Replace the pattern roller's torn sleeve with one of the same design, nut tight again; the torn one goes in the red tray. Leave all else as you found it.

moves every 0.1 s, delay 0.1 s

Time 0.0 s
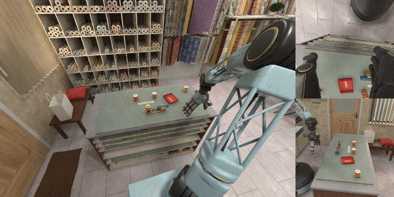C540 R599660408500600501403500474152t500408676i530590678m500590678r470590678e582519319

hold
Ri500503499r500503499
Ri500513494r500513494
Ri500520490r500520490
Ri500528483r500528483
Ri500522485r500522485
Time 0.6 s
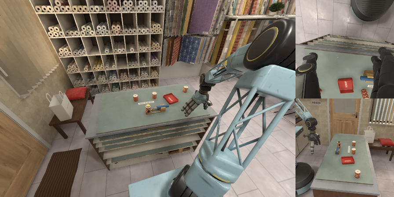C540 R599660408500600501403500474152t500408676i530606671m500590678r470606671e582519319

Ri500512491r500512491
Ri500506495r500506495
hold
hold
R493500503500506500500t500504500m500497500
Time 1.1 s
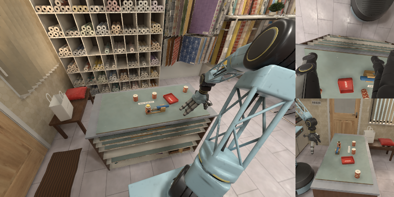C540 R599660408500600501403500474152t500407676i530623658m500590678r470623658e581519319

R482500507500516500500t500507500m500493500
R472500511500526500500t500510500m500490500
R466500513500534500500t500510499m500490499
R464500513500538500500t500510499m500490499
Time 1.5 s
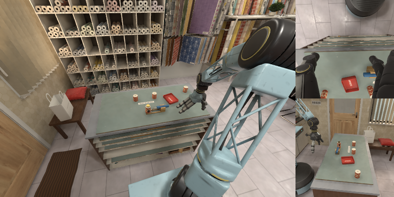C540 R593660411500600501400500494145t500414676i530623658m500583679r470623658e578519321

R466500513500539500500t500508500m500490500
R468500512500540500500t500507500m500490500
R470500512500540500500t500506500m500489500
R470500512500541500500t500507500m500489500
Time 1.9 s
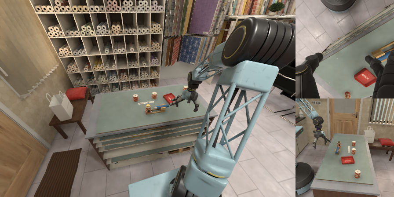C540 R579660416500600501412500548122t500425676i530623658m500570678r470623658e568519326

R470500511500541500500t500507500m500489500
R471500511501541500500t500508499m500489500
R472500510501541500500t500508500m500488500
R473500510501541500500t500509500m500488500
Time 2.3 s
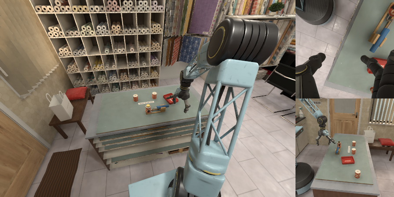C540 R567660421500600501454500589101t500432676i530623658m500556678r470623658e558519330

R473500510500542500500t500509500m500488500
R473500510500542500500t500509500m500488500
R473500510501541500500t500509500m500488500
R474500510501541500500t500509500m500488500
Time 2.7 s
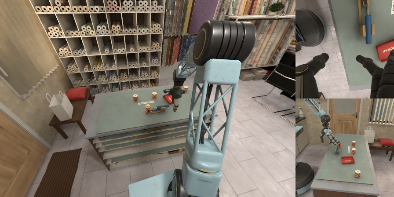C540 R556660425501600501512499599077t500442676i530623658m500542678r470623658e549520334

R474499510501541500500t500510500m500495500
R474500510500541499500t500511500m500495500
R473500510500541499500t500511500
R473500510500542499500t500512500e478505507
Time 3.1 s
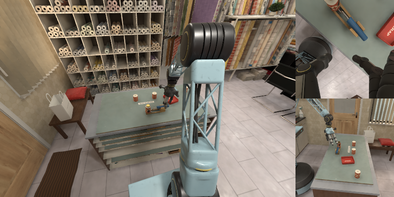C540 R545660429501600501565498576057t500453676i530623658m500532678r470623658e539521336

R473500511501542499500t500512500
R474500511501541499500t500508498i500499500m500487496r500499500
R472501511500541500500t500501500i500501499m500499500r500501499
R471500511500542500500t500502500i500502498m500502501r500502498
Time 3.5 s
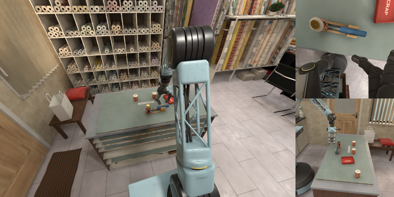C540 R534660434503600500597497526039t500465676i530623659m500528677r470623659e529524340

R470501511500543499500i500505496r500505496
R468502512500543499500
R466503513500543499500t500502500
R466504514500543499500t500501500i500501499m500501500r500501499
